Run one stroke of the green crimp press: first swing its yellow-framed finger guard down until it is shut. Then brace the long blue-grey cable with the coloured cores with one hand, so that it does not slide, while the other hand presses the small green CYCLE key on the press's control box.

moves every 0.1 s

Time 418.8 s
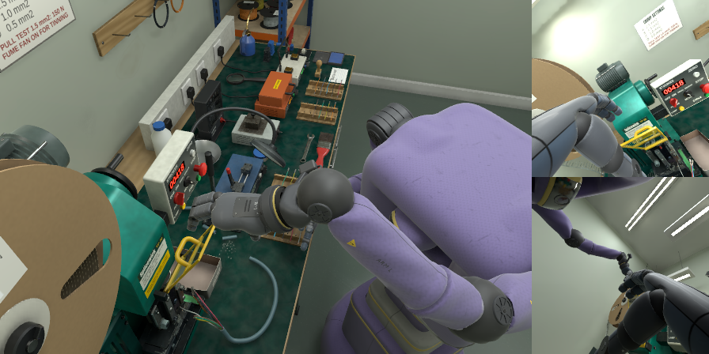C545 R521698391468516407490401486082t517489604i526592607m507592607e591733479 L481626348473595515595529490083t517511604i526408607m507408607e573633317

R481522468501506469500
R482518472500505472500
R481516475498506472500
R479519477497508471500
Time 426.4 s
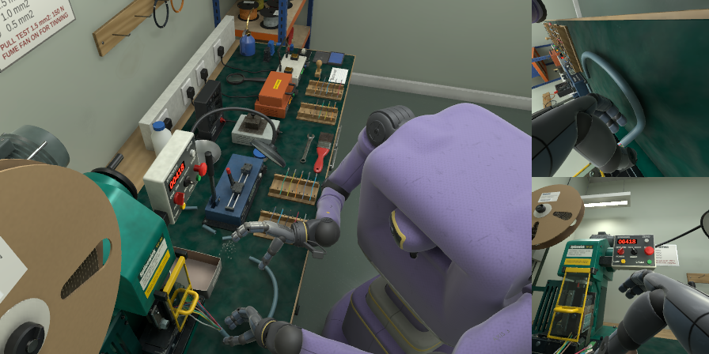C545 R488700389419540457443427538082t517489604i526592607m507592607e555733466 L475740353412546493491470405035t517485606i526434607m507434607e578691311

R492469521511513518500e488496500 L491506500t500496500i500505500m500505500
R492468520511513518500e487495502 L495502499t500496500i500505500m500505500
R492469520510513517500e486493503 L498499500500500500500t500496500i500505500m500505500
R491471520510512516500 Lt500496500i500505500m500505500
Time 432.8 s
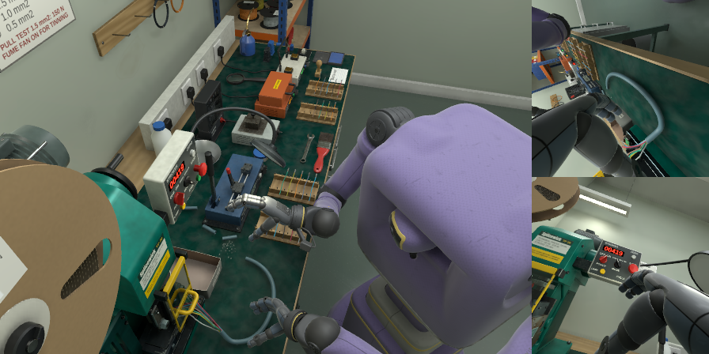C545 R485689400411545488454419536082t517489604i526592606m507592606e551732458 L491725351412546493492470405083t517511604i526408607m507408607e586680292

hold
hold
hold
hold
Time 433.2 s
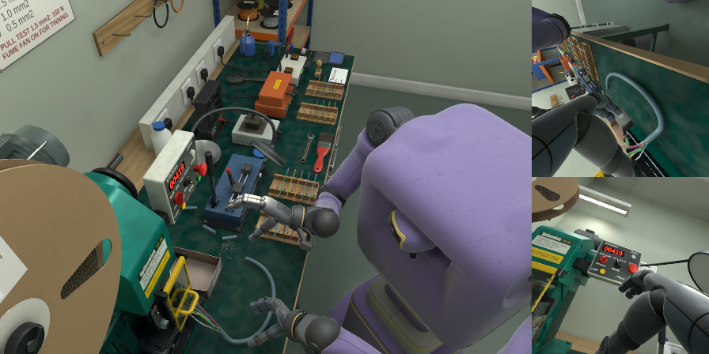C545 R485689400411545488454419536082t517489604i526592606m507592606e551732458 L491725351412546493492470405083t517511604i526408607m507408607e586680292

hold
hold
hold
hold
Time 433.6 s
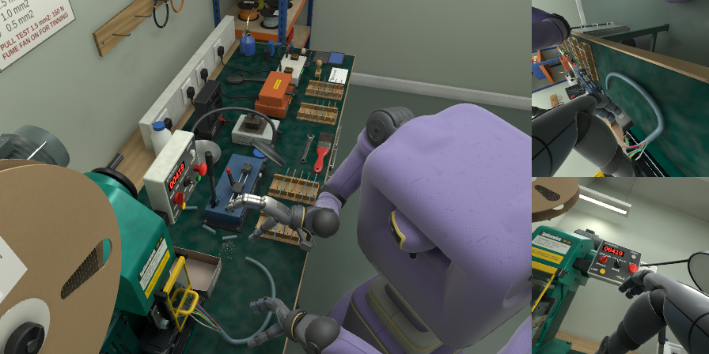C545 R485689400411545488454419536082t517489604i526592606m507592606e551732458 L491725351412546493492470405083t517511604i526408607m507408607e586680292

done
